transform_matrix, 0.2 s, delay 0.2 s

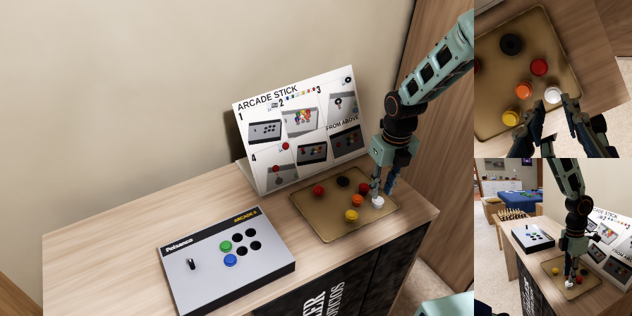R 456 26 82, -1 0 -100, 6 -100 0, 30. Base. Camera -114 461 817, 74 -6 -67, -17 -98 -10
matrix: 0.998 0.058 -0.007 0.456 0.058 -0.998 0.003 0.026 -0.007 -0.004 -1.000 0.082; gripper: 0.030
base: 0.000 0.000 0.000

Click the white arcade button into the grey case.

matrix: 0.998 0.058 -0.007 0.456 0.058 -0.998 0.002 0.025 -0.007 -0.003 -1.000 0.058
